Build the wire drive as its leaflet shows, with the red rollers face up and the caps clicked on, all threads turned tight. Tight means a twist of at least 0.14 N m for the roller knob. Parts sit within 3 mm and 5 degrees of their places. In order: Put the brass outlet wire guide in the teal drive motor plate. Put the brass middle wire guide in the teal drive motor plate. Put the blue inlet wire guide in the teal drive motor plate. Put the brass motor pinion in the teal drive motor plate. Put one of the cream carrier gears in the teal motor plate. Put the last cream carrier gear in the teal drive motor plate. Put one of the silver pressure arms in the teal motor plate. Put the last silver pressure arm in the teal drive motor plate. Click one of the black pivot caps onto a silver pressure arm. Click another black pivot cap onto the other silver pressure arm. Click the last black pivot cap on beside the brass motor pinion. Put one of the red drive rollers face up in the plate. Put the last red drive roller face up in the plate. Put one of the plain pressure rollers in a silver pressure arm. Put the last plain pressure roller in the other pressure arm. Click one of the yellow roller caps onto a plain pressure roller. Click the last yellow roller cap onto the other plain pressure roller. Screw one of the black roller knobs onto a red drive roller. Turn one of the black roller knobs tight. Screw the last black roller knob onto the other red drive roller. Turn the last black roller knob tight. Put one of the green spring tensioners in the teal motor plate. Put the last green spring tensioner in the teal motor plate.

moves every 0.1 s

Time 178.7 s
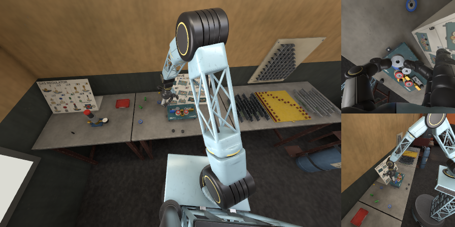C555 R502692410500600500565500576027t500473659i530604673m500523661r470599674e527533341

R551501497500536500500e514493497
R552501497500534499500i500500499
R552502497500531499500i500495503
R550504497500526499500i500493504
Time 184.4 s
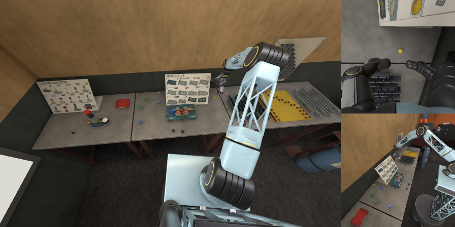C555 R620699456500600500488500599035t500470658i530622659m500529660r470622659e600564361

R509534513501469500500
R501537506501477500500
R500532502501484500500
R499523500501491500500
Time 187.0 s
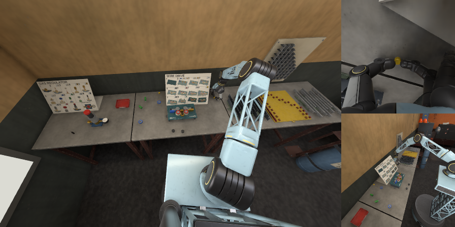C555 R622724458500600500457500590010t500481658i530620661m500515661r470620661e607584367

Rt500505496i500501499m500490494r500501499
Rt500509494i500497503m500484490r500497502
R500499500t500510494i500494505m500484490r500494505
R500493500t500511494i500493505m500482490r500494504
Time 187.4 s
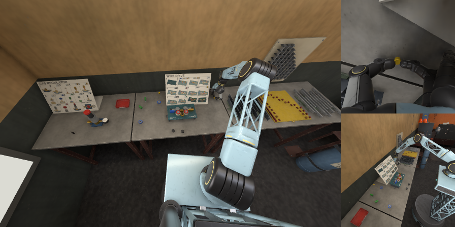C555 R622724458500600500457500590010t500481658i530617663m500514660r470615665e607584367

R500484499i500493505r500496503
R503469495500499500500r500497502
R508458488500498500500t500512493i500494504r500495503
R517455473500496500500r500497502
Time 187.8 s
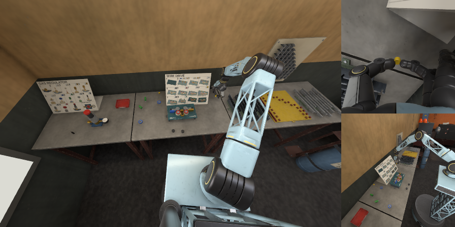C555 R623712455500600500456500590010t500481658i530609669m500514660r470608670e608575363

R526460459500495500500r500497502
R532472448499495500500r500497502
R529482442499495500500r500498501e523464462
R507489442499494500500e513464465
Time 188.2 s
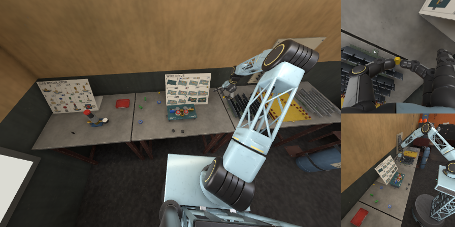C555 R635700436501600501449500586010t500481659i530606672m500514660r470605672e615556349

R480490446499493501500e497462471
R453491460499492500500i500499500r500498501e481466483
R439494474499493500500e472473493
R433496484499493500500i500498501r500497501
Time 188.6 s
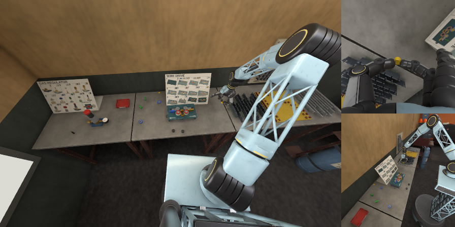C555 R619696418500600501440499580010t500481659i530604672m500514660r470603673e610542340

R431496489499492500500i500496502r500497501
R430496492499492500500i500495502r500497501
R430496493499493501500m500483490r500495502
R430496493499493501500i500496502r500495502
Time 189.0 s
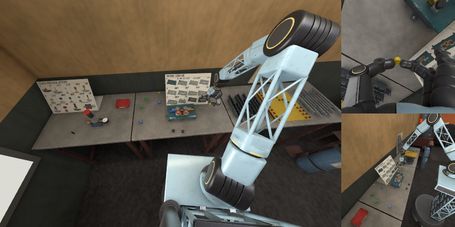C555 R591695414501600501432500573010t500481659i530599674m500514660r470599674e595535341

R431496492499493501500i500495502r500496502
R431497493499493500500
R431498493500494500500
R435499493500495501500
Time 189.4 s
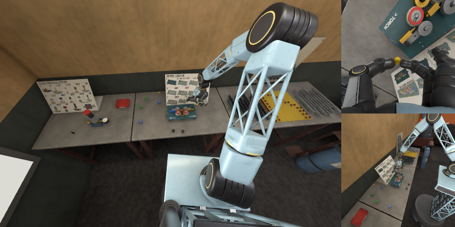C555 R565694411501600500426501567010t500481659i530594676m500514660r470595676e579532343

R441500493500496501500
R452505494
R463509496500498500500
R480511498
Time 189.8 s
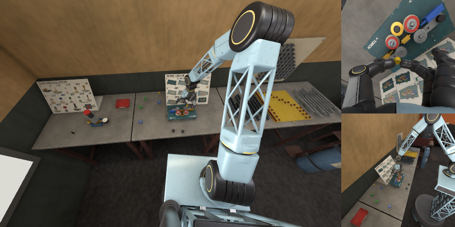C555 R541695408500600500423500563010t500481659i530594676m500514660r470595676e567533346

R493510500
R500508500
hold
hold
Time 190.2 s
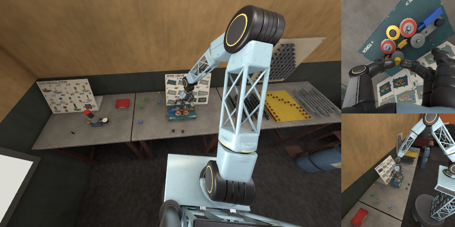C555 R539699408500600500422500563010t500481659i530594676m500514660r470595676e566535348

hold
hold
hold
R500500500
R500502500498500499500
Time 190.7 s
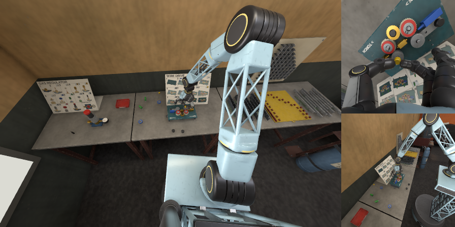C555 R539699408500600500422500563010t500481659i530594676m500514660r470595676e566535348

R501504500497500498500
R500505500498500498500
R500505499
R500505499
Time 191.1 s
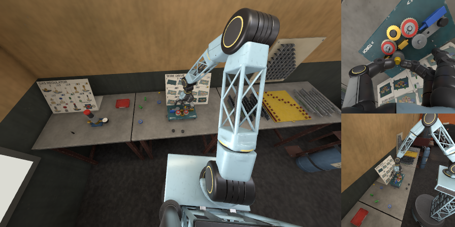C555 R539701408502600498422503563010t500481659i530594676m500514660r470595676e564536350

R500506500
R500506500
R500507500
R500505500
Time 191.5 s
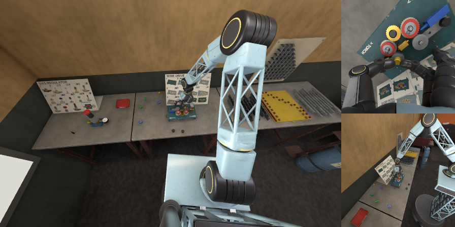C555 R539702408502600498422503563010t500481658i530594676m500514660r470595676e564538351

R500507500
R500509500
R500509500
R500500500
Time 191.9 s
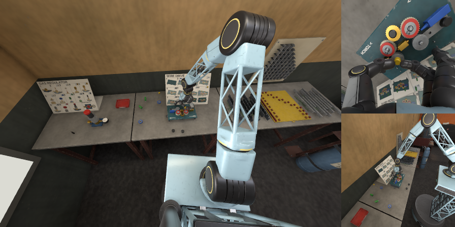C555 R539703409502600498422503563010t500481658i530594676m500514659r470595676e563538352

hold
hold
hold
hold
hold
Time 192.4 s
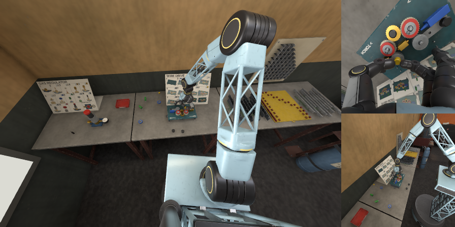C555 R539703408502600498422503563010t500481658i530594676m500514660r470595676e564538351

R500500500
R500499500
R500498500
hold
R500498500
hold
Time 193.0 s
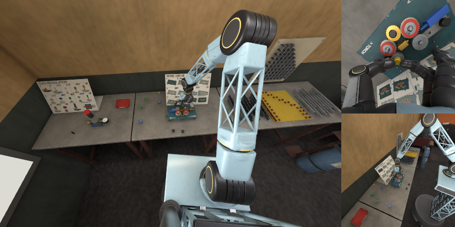C555 R539702408502600498422503563010t500481659i530594676m500514660r470595676e564537351

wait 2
Rt500506497m500491496
R500500500t500500499m500499500
Rt500499500m500501500
hold
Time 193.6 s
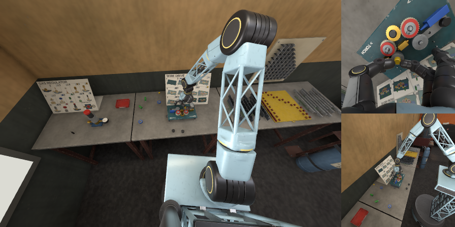C555 R539702408502600498422503563010t500481658i530594676m500514660r470595676e564537351

Rt500498500m500502500
Rt500498500i500504498m500503500r500504498
Rt500498500i500515492m500504500r500516491
R500498500i500517491r500519489
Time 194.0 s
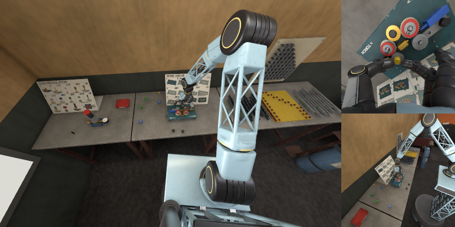C555 R539702408502600498422503563016t500479658i530603672m500518660r470604671e564537351

R500492500i500516490r500519488
R498486500i500514490r500514490
R488480504500498500500i500512491r500510492
R474478509501495500500r500506495
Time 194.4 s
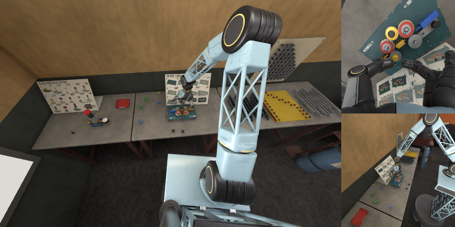C555 R535696410502600498421503561017t500478658i530620660m500519660r470622659e563535348

R456484515502492500500i500506496
R444494518502489501500t500501500r500502498
R439502521503487501500
R441505521504485500500
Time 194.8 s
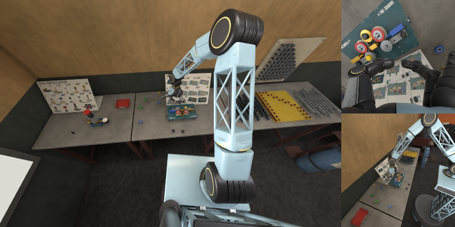C555 R513693417502600502412500548017t500479658i530624657m500519660r470624657e554537350

R441506519505484500500
R440507520505483500500
R441508521505483500500
R443508523505483500500
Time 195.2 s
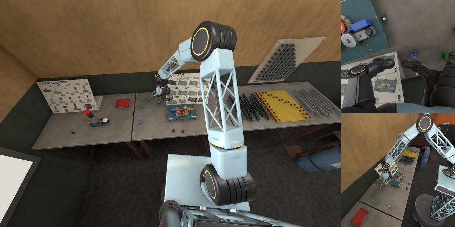C555 R488696426501600508403499525016t500479658i530624657m500519660r470625657e541545356

R446509526506483500500
R449510532506483500500
R457512540506483500500
R468514548506484499500
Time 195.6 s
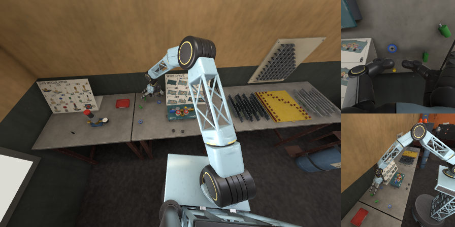C555 R468701441499599515400499500016t500479658i530624657m500519660r470625657e531558362

R488515555506485499500
R505516558505486499500
R517516555505488500500
R520517548504491500500
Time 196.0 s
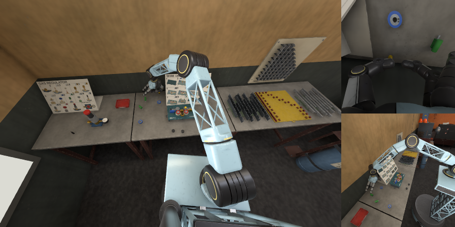C555 R469707463498598520402502481016t500479658i530624657m500519660r470625657e530576371

R516518538503494500500
R512519528503496500500
R507516515
R503511505502499500500
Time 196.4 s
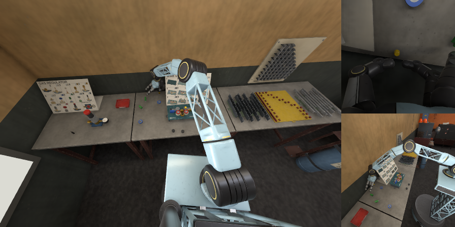C555 R473715473497598522403502476016t500479658i530624657m500519660r470625657e532588376

R501506500
hold
R501501500
Re503501501
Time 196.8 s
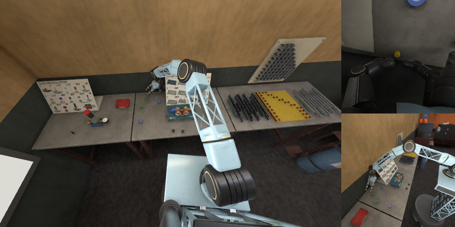C555 R473716473497597523403503476016t500479658i530624657m500519660r470625657e532589376

hold
hold
hold
R501506500
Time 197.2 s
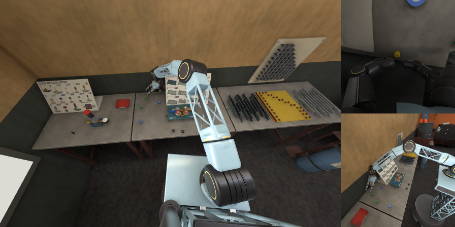C555 R473716473497597523403503476016t500479658i530624657m500519660r470625657e533589376

R502512501
R502516501
R501514501
R501510500
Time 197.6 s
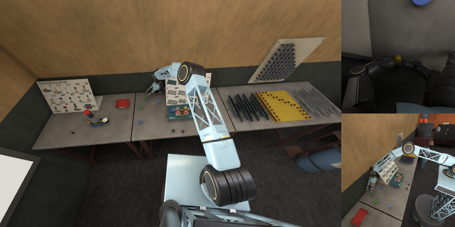C555 R474722474497597522403503476016t500479658i530624657m500519660r470625657e532593377

R500506500
R500503499
hold
hold
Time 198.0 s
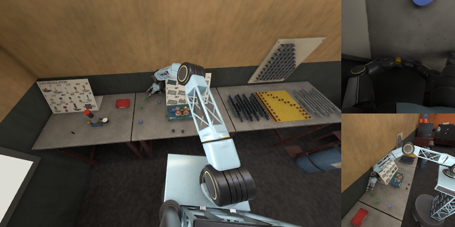C555 R474723473497597523403503476016t500479658i530624657m500519660r470625657e532594377

hold
Rt500504500m500496500
R500500500t500505500m500495500
Rm500495500
Rt500504500m500495500
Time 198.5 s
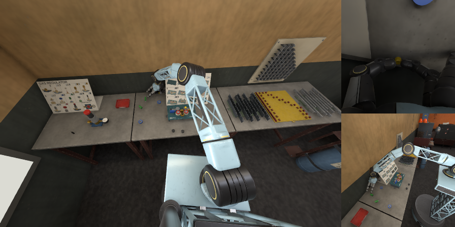C555 R474723473497597523403503476010t500482659i530624657m500516661r470625657e532594377

Rt500501498i500499501m500496497r500499501
Rt500505496i500495505m500489494r500494505
Rt500509493i500493506m500484489r500493506
Ri500492506m500483490r500492506
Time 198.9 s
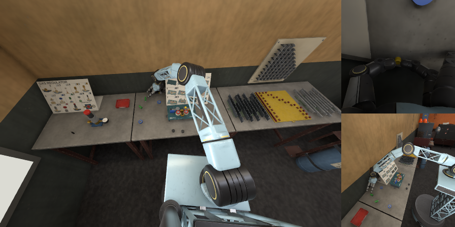C555 R474723473497597523403503476010t500482658i530621661m500515660r470620661e532594377

R500496500t500511494i500491507m500482490r500492506
R501490500t500511493i500491506r500492506
R498482491500499499500i500494505r500492505
R491475476500496499500r500492505
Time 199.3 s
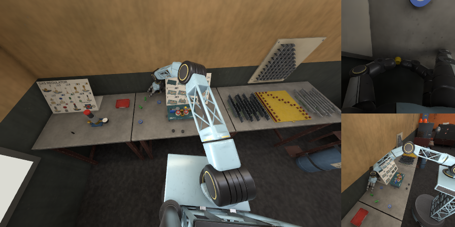C555 R474720472497597522403502476010t500482659i530607671m500515660r470611668e533591376

R485471459500493500500i500501499r500492505
R481473447500491500500r500492505
R487476440500489500500i500498501r500492505
R500478437499487500500i500496502r500493503e514450479
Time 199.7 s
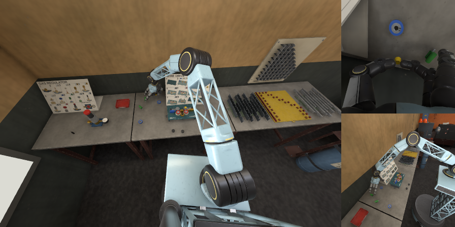C555 R467709452494597523407503464010t500482659i530608670m500515660r470601674e532570369

R519479441499485500500i500495503e527453480
R536481447499485500500i500495503r500497501e537457481
R547483454498485500500
R553485460498484500500
